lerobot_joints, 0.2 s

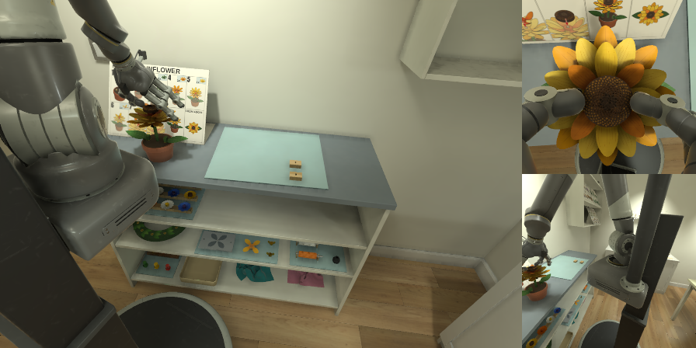R joints -48 13 -12 133 -38 15 140, 475 250 205, 41 9 -91, 24 -97 2, 42, tips 0 -35 158, 30 95 176, 0 31 161, -30 94 176. Torso joints 857. Base. Camera -149 -453 608, 72 31 -62, 44 -90 5
{"j1.pos": -48.2, "j2.pos": 13.3, "j3.pos": -12.2, "j4.pos": 133.2, "j5.pos": -37.6, "j6.pos": 15.5, "j7.pos": 140.4, "grip.pos": 28, "thumb_x.pos": 0.0, "thumb_y.pos": -34.9, "thumb_z.pos": 158.1, "index_x.pos": 30.3, "index_y.pos": 95.3, "index_z.pos": 176.4, "middle_x.pos": 0.0, "middle_y.pos": 30.5, "middle_z.pos": 161.4, "ring_x.pos": -30.3, "ring_y.pos": 94.4, "ring_z.pos": 176.1, "t1.pos": 857.0, "forward.pos": 0.0, "left.pos": 0.0, "turn_left.pos": 0.0}

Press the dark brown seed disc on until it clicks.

{"j1.pos": -48.9, "j2.pos": 14.1, "j3.pos": -13.0, "j4.pos": 133.3, "j5.pos": -38.1, "j6.pos": 14.5, "j7.pos": 141.6, "grip.pos": 18, "thumb_x.pos": 0.0, "thumb_y.pos": -17.4, "thumb_z.pos": 149.5, "index_x.pos": 30.3, "index_y.pos": 95.4, "index_z.pos": 176.8, "middle_x.pos": 0.0, "middle_y.pos": 1.4, "middle_z.pos": 146.4, "ring_x.pos": -30.3, "ring_y.pos": 94.6, "ring_z.pos": 176.0, "t1.pos": 856.9, "forward.pos": 0.0, "left.pos": 0.0, "turn_left.pos": 0.0}
